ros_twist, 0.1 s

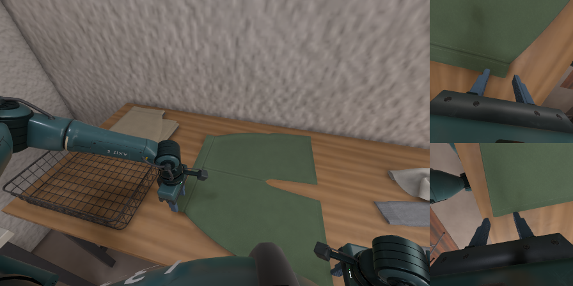R 268 -240 849, 1 -1 -100, 100 0 1, 50. L 388 213 847, -1 1 -100, -100 -1 1, 50. Base. Head 14 43. Camera 110 20 1395, 71 18 -68, 25 -97 0

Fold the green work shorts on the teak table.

right_twist: {linear: {x: -0.009, y: 0.006, z: -0.020}, angular: {x: 0.00, y: 0.00, z: 0.00}}
right_gripper: {position: 0.051}
left_twist: {linear: {x: -0.006, y: 0.004, z: -0.020}, angular: {x: 0.00, y: 0.00, z: 0.00}}
left_gripper: {position: 0.050}
cmd_vel: {linear: {x: 0.000, y: 0.000}, angular: {z: 0.00}}
head: {pan: 0.00, tilt: 0.00}
